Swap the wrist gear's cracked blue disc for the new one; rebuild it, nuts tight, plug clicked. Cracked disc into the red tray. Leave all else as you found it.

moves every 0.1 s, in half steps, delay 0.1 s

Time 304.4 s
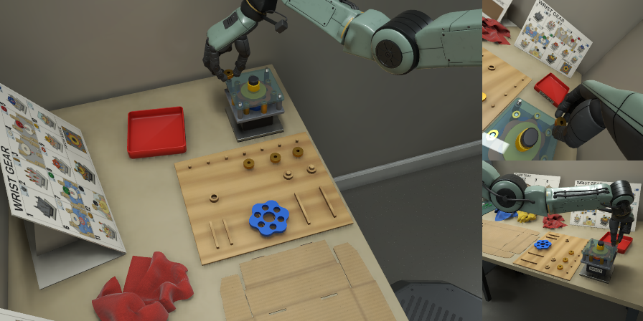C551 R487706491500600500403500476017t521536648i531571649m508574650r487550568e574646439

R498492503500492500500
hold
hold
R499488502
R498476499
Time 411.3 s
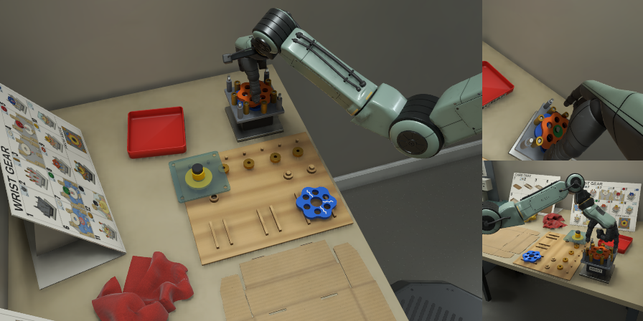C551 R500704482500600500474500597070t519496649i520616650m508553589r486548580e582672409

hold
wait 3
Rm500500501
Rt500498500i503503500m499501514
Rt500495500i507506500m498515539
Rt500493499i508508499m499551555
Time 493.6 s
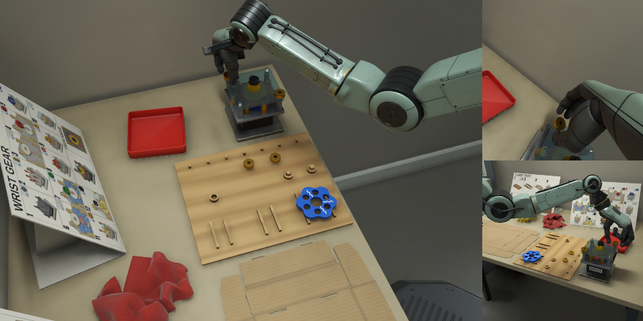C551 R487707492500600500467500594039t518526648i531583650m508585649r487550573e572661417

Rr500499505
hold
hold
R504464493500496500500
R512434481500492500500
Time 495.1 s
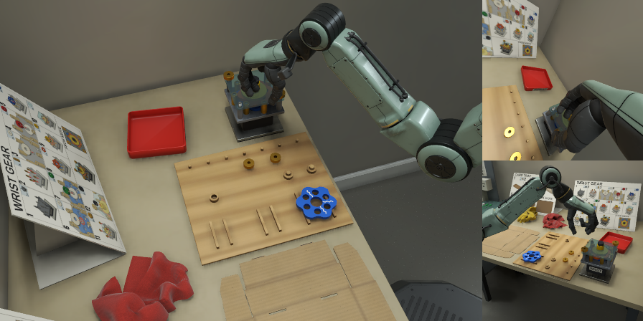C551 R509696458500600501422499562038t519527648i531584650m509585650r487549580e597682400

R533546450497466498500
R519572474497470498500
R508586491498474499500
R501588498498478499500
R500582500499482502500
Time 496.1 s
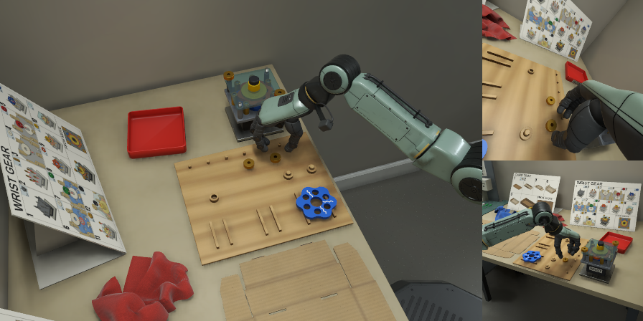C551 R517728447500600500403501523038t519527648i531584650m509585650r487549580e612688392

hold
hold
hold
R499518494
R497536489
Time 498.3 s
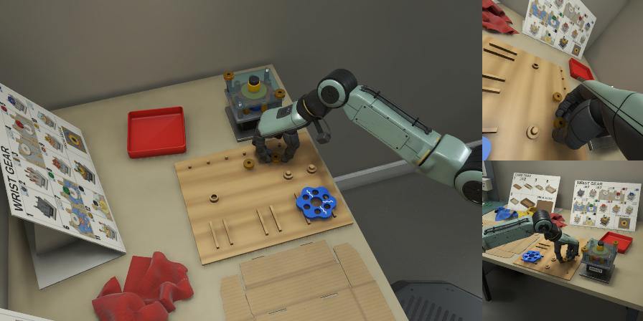C551 R516735445500600500403500523022t520533649i531574650m509574650r487549580e614688391

Rt501512497r500500496
Rt501513497i499496498
R500486500500496500500t500513497i499495498m500494497r500500497
R500458500500492500500t500514497i499494499m500493498r500500497
R500432500502490501500i499493498m500492497r500500497
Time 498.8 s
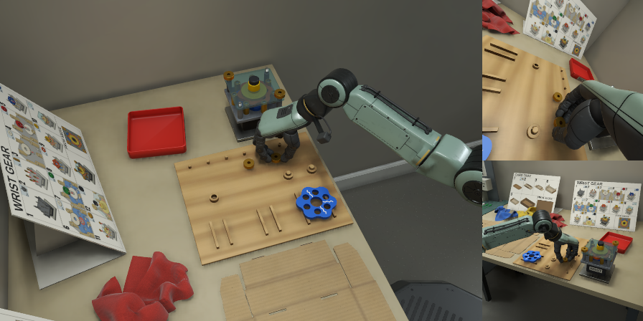C551 R516734445500600500402500522019t521535648i530573649m508572650r487549576e614688391

R500418500500488500500t500515496r500500497
R499414502498486499500t500517495i499492497m499490495r500501497
R499412502500484500500t500518495r500501497
R498412503500482500500r500501497
R499412509498482499500m500491496r500501497
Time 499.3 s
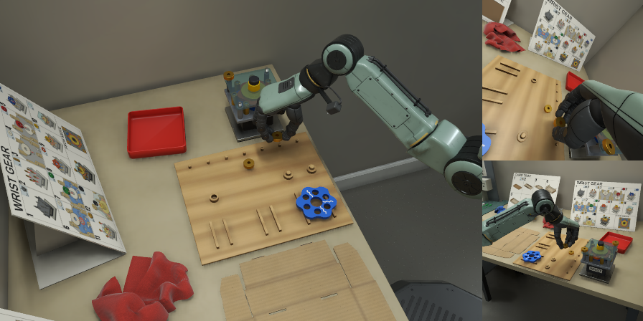C551 R516713445499600501400499510018t521535648i531572649m508571650r487550571e609686396

R498426534498478499500
R493450568498470499500
R491474594498468499500
R491490602498468499500
R493498599500470500500
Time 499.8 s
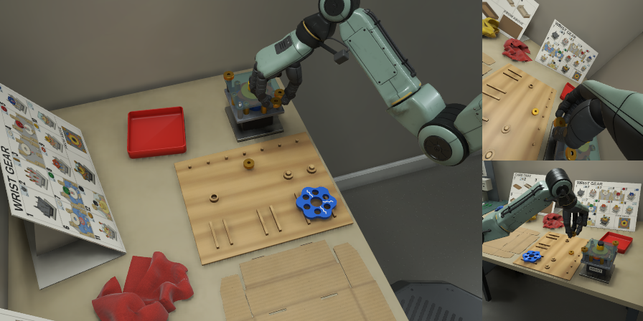C551 R515697458500600500401500485018t521535648i531572649m508571650r487551568e597678413

R494498593502472501500
R494498586502474501500
R493498576500478500500
R494498567500480500500t499518495r499501500
R494498562503482499500
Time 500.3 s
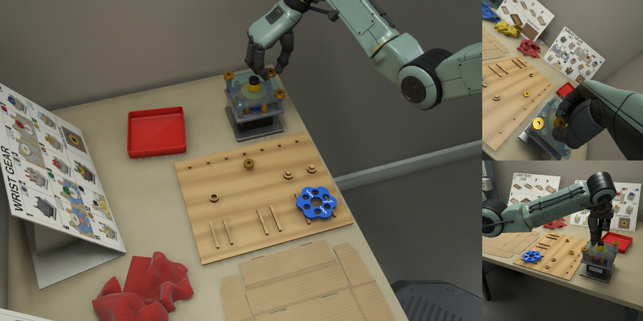C551 R513697483500600499409500460018t521535648i531572649m508571650r487551568e589661434

R497504554503484499500
R499520544502488501500
R498532534502490501500
R498526522502492501500
R499514513
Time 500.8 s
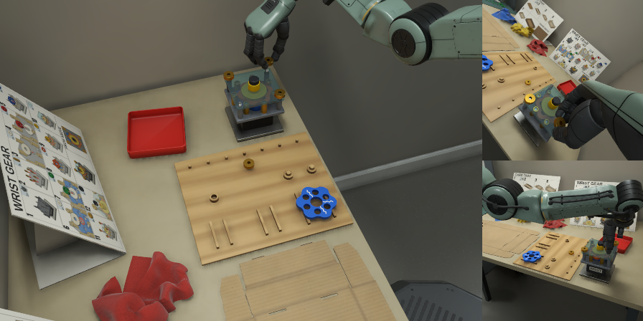C551 R512701497500600499415500447018t520535648i531572649m508571650r486552568e583645447

hold
R500500500
hold
hold
R498508499
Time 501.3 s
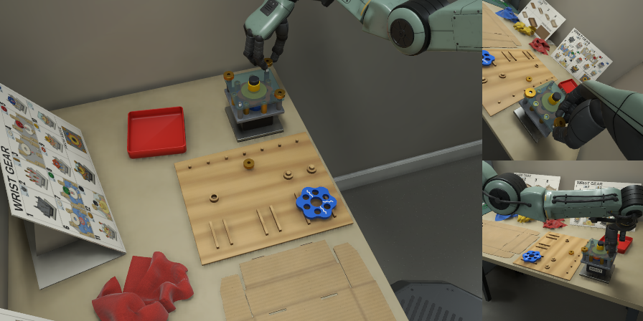C551 R512703499500600500416500445018t520535648i531572649m508571650r486552568e583642449

R499516497
R499516497
R500512500
R500506500
hold
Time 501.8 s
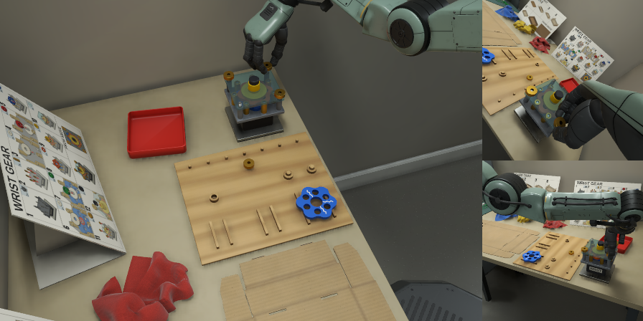C551 R512706499500600500416500445018t520535648i531572649m508571649r486552568e583642449

hold
R501502503500504500500
R501502503500514500500
R501504503500530500500
R501502503500546500500t498518495i499493498m500490496
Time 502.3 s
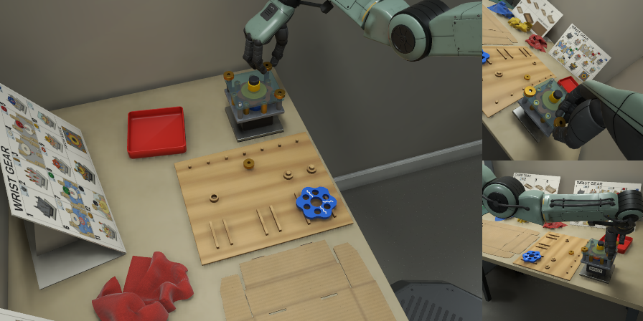C551 R512706499500600500412500452018t520535648i531573649m508572650r486552568e584645448

R501502503500558500500
R502504501500564500500
R502504501500568500500
R500504500500570500500
R500502500500570500500
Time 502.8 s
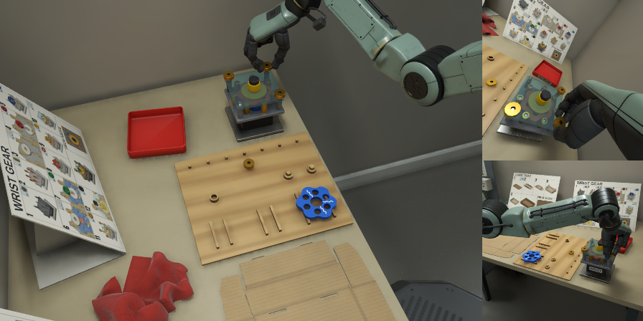C551 R512706499500600500400500508018t519535648i531572649m509572650r486552568e591663435

R502502501500568500500
R500504500501568498500
R500502500503566499500t501517495m499489495
R502502501502544501500
hold
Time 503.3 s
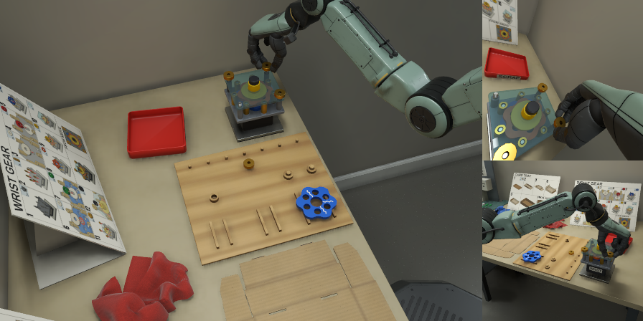C551 R512706499499600500423500564018t518535648i531572649m508572650r486552568e593672422

hold
R500502500501500498500t501515495i498495498m499491496
Rt500506498i499498499m500496498
R500502500498502499500t499500500i501500500m501500500
R497502501t500499500i501500500m500501500
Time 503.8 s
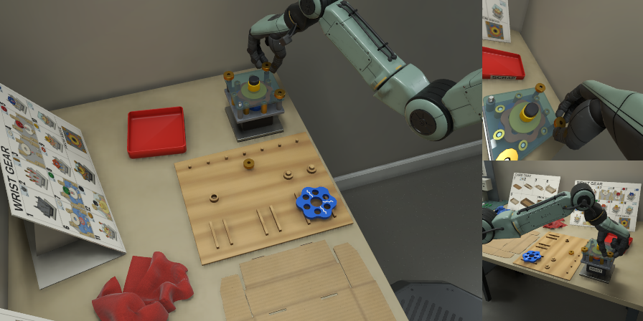C551 R512706499500600500426500567019t519534648i531573649m508572649r486552568e593672420

R484500499500500500500i500501500m500501500
R468498499t500499500
R464496506500498500500t501500500i500503500m500502500
R468498513t502501499i500507500m500507500r500499502
R475498522t501505499m500508500r500499506
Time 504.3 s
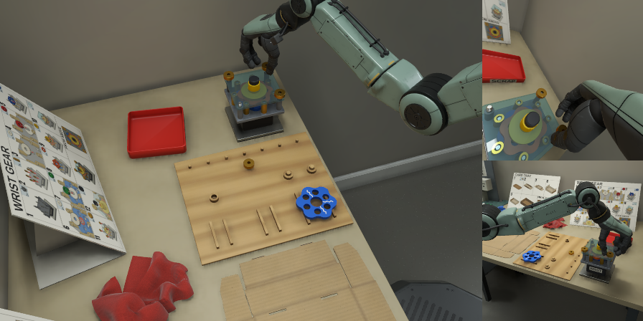C551 R507706499501600499425501567032t519523650i531575649m508574650r486552568e589670422

R483498527t500508498i500505500
R494498532t497511498r501499507
R508498533t494512498r501499506
R520498529t491509499i499501501r501498505
R526500526t487509499r500499503
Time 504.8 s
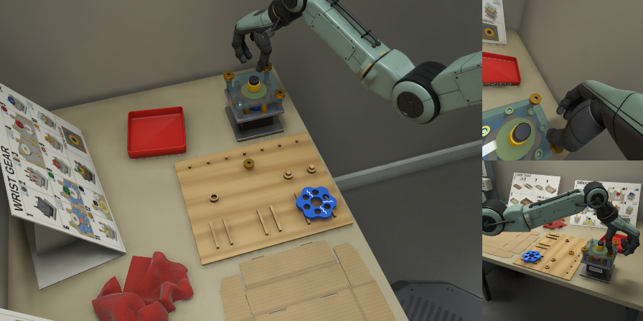C551 R503706504500600499426501567034t531528648i531581649m508582650r487549577e586666426

R535500519t484502500
R535502501t486494501
R527502484t491490501
R513500475t499493501
R500500474t505496501
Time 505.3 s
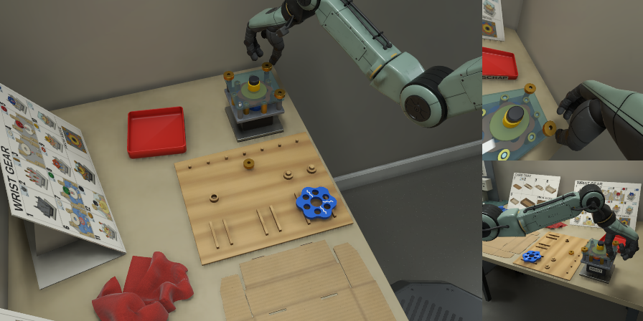C551 R511706505500600500426500567030t512533647i530582650m508582650r487549579e590668426

R493500474t507499501
R485500479t509501501
R476500485t510503501
R469498493t509505500
R467498503t507509499
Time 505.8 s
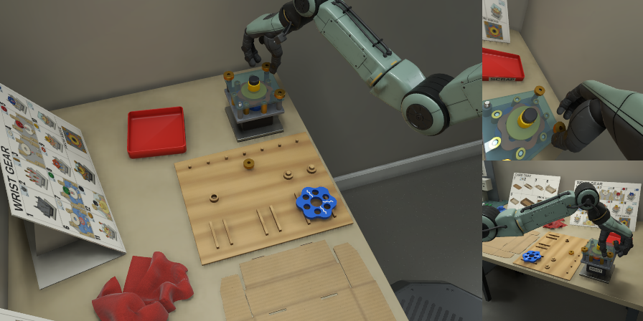C551 R508706499500600500425501566039t519523650i530582650m508582650r487549579e590670422

R473500516t504510498
R484500525t501510498
R496498528t497508499
R506498528502500501500t495504500
R515498526t493501500
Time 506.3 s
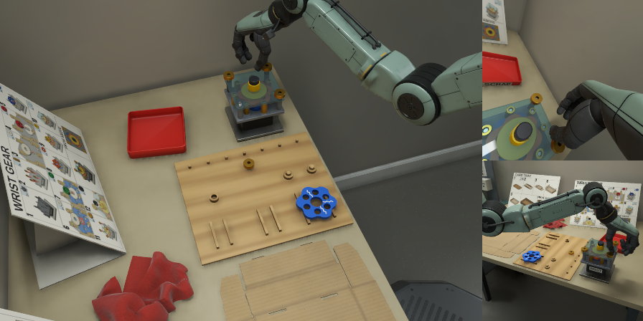C551 R503706504500600499425501567027t527536648i530582650m508582650r487549579e586666425

R523500519t492497500
R530502509t492494501
R530504497t492491501
R525504487t494488502
R518504478t497487502
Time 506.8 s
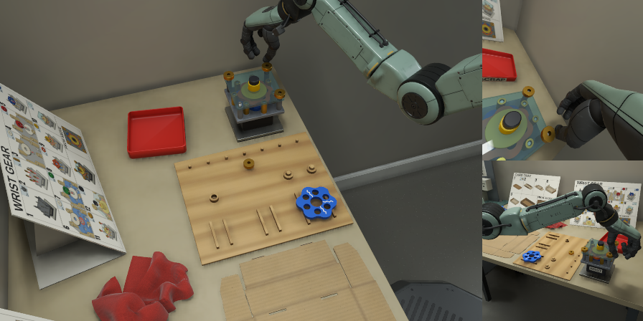C551 R509706507500600500426500567023t516539647i530582650m508582650r487549579e589667426

R508502472t501488502
R496502472t504491502
R484500476t505496501
R479500485t505500501
R475500494t505503500
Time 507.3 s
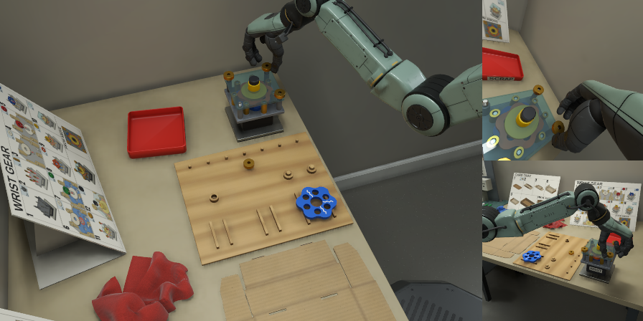C551 R509706500500600500425500567040t516522649i530582650m508582650r487549579e591671422

R475500503t504506500
R475498513t503509499
R482498522t501512499
R492500528t499513498
R503500533t496513498
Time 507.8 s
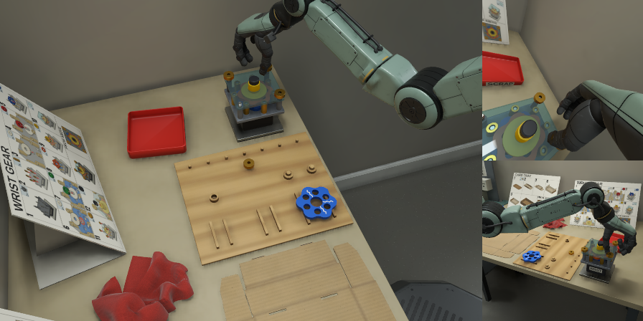C551 R503706502500600500425500567037t525526650i530582650m508582650r487549579e587668424

R514500530t493509498
R525500525t489506498
R530500512t490499499
R531502500t492495501
R526502488t494492502
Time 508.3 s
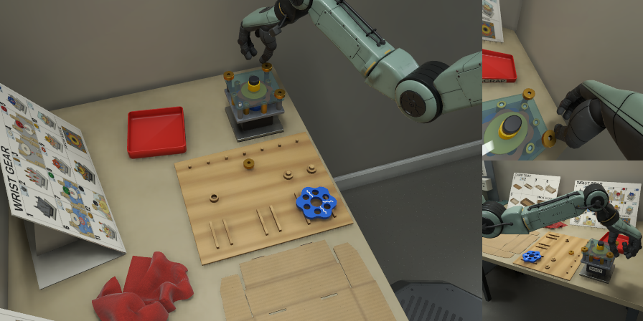C551 R507706507500600500426500567022t519541646i530582650m508582650r487549579e588666427

R520502479t497490502
R509502475t500490502
R500502474t504491502
R487500475t506494501
R477500481t507498501
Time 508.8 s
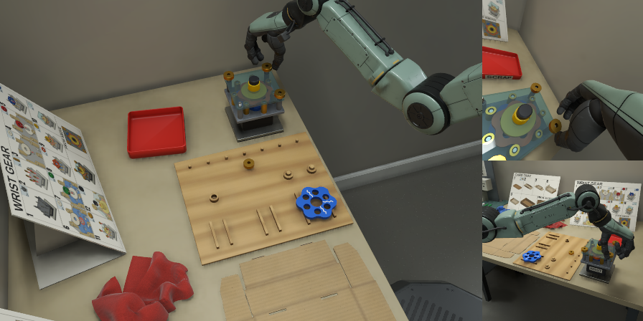C551 R511706502500600500425500567036t513527649i530582650m508582650r487549579e591671423

R473500490t507502500
R471500501t507506500
R474498512t506509499
R479498522t503511499
R489498529t499512498
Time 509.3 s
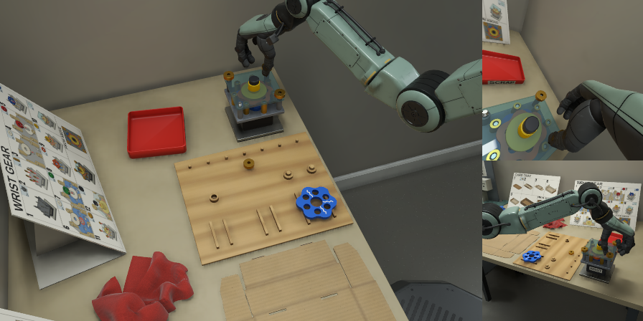C551 R504707500500600500425501567040t524523650i530582650m508582650r487549579e588669423

R500498531t496511498
R513498529t493508499
R522498525t491503499
R529500513t490498500
R528502504t492494501
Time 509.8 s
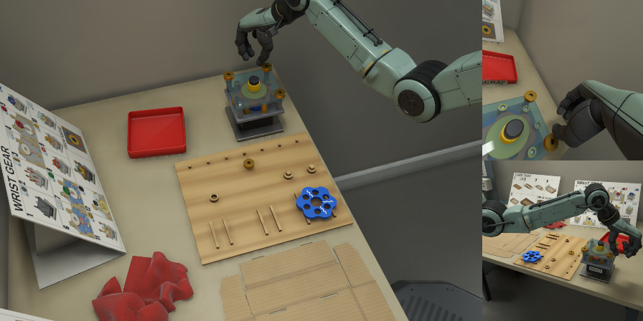C551 R506706507500600500426500567022t522540647i530582650m508582650r487549579e587666427

R520502498t494491502
R508502498t497489502
Rt499490502
Rt501492501
Rt503493501
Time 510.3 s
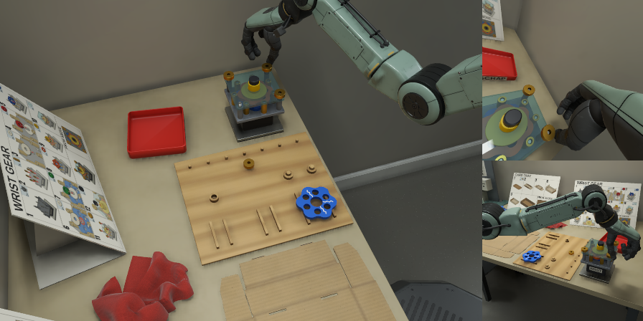C551 R509706507500600500425500567031t515532648i530582650m508582650r487549579e589667426

Rt504495501
R502500497t505496501
R507500488
R511500479t506497501
R507500474t506498501
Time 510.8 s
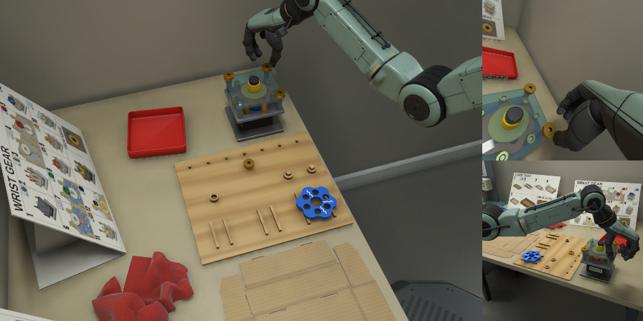C551 R510707506500600500425500567035t516528649i530582650m508582650r487549579e590668426

R497500470t507500500
R485500474
R476498482t505504500
R472498492t503506499
R472498504t502508499
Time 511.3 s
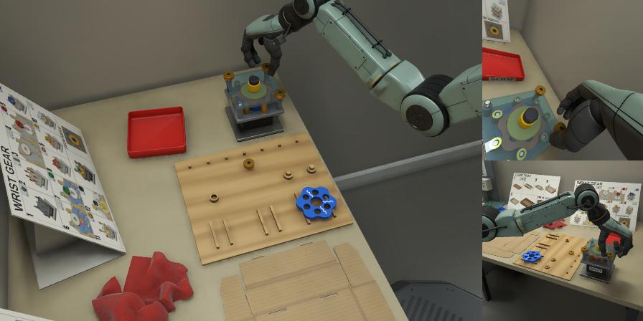C551 R508707499500600500425500566038t522524650i530582650m508582650r487549579e591671422

R476498516t500508499
R482498524t498509499
R494498529t496509499
R504498531t493508499
R518500528t491504499
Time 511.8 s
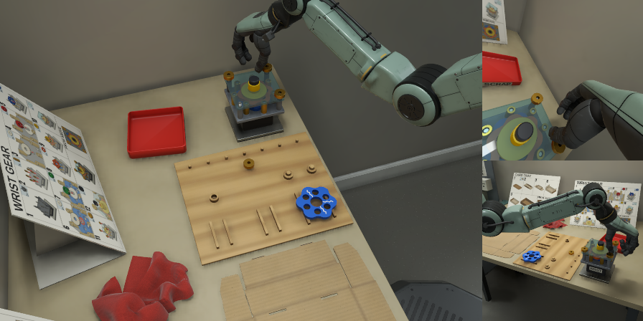C551 R503707504500600500425500567029t527534649i530582650m508582650r487549579e586667425

R528500520t490500499
R531500507t491495500
R529502495t494492501
R524502484t497490502
R516502477t500490502
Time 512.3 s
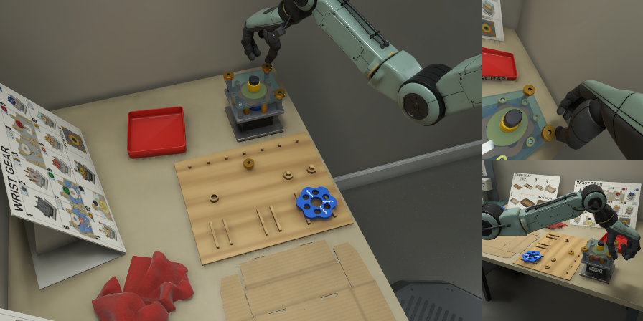C551 R510707506500600500426500567025t515537647i530582650m508582650r487549579e589668426

R508500484t503492501
Rt505494501
Rt505497500
Rt504500500
Rt504502500
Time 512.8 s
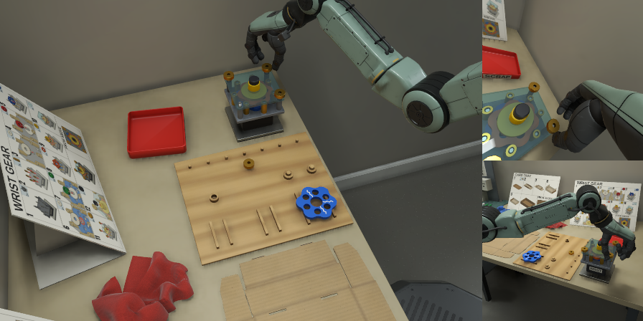C551 R511707504500600500425500567037t517526649i530582650m508582650r487549579e591670424

R498498499t504503500
R498498496t504504500
R493498489t504504500
R489500479t505505500
R480500478
R475500484t506507500
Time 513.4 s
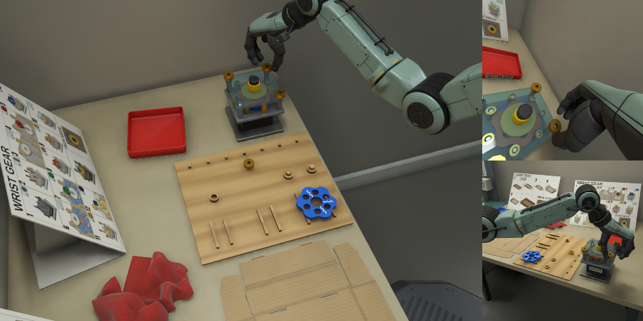C551 R511707502500600500425500566037t517526649i530582650m508582650r487549579e591671422

R470500495t505509499
R470500507t503511499
R477498519t501511498
R486498527t498510498
R498498529t496507498
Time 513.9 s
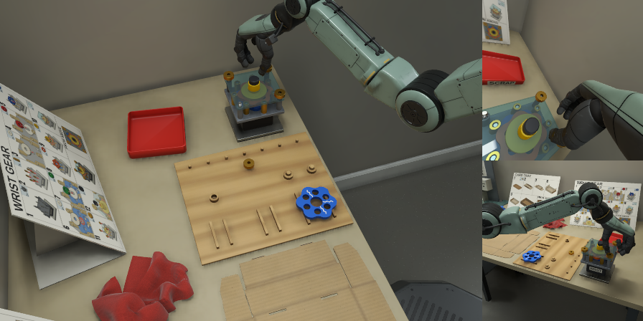C551 R504707501500600500425500567032t525530649i530582650m508582650r487549579e587668423

R509500527t494503499
R518500521t495499500
R524500515t494496501
R528502504t495494501
R526502495t496492502
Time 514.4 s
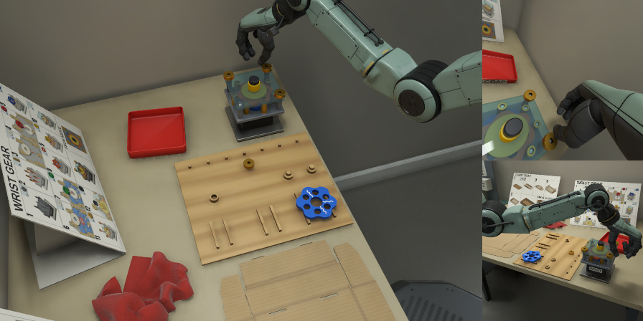C551 R506706507500600500425500567023t521539647i530582650m508582650r487549579e588666427

R519502493t498489502
Rt500488502
Rt501488502
Rt503491502
Rt504495501
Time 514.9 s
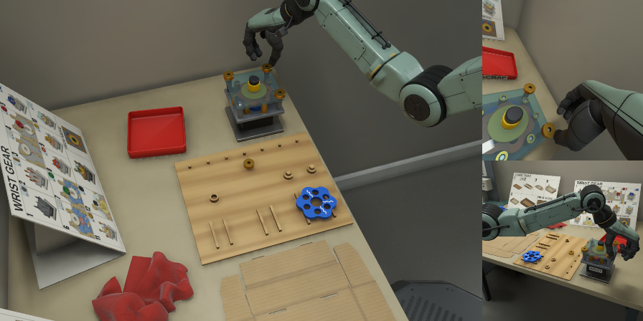C551 R510707506500600500425500567033t515529648i530582650m508582650r487549579e590668426

Rt504498501
Rt505500500
R506500501t505501500
R513500501t506502500
R515500488t504502500
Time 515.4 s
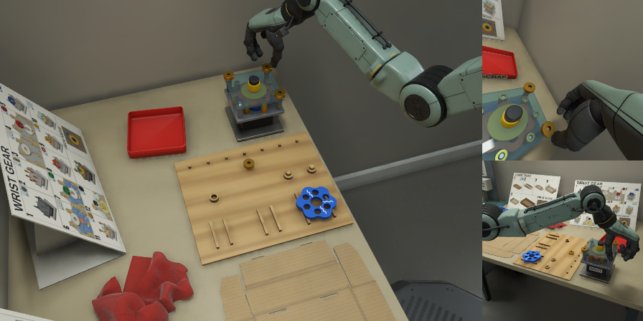C551 R511707507500600500425500566036t519526649i530582650m508582650r487549579e590668426

R512500472t502503500
R503500464
R493500465500496500500t499503499
R494502480500480500500t498502499
R499502494500462500500
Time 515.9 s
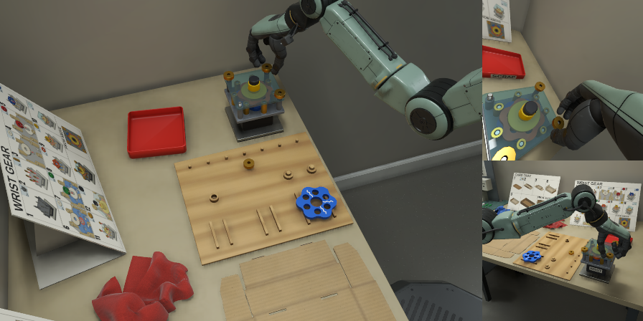C551 R512707499500600500423500564032t521530649i530582650m508582650r487549579e593672421

R501500503498452499500
R501500503498450499500
R502500501499450502500
R500498500499454502500
R500498500500472500500
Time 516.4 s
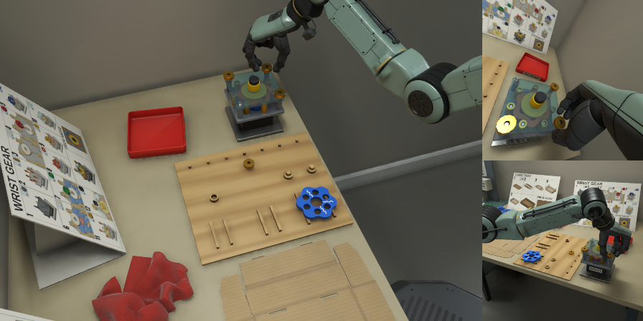C551 R512707499500600500403500524032t520531648i530582650m508582650r487549579e593668428

R500500500500490500500
hold
R500498500
Ri500497499m500499500
Rt500504500i500494499m500495500
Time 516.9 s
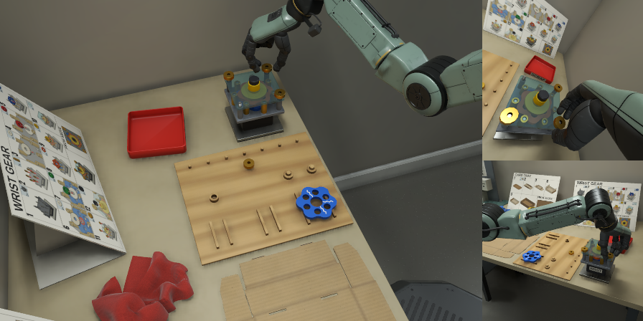C551 R512707499500600500401500515032t520531648i530582650m508582650r487549579e592666431

Ri500494500
Rm500495500
Rt500499500i500496500m500495500
Ri500499500m500495500
R500500500500504500500m500495500
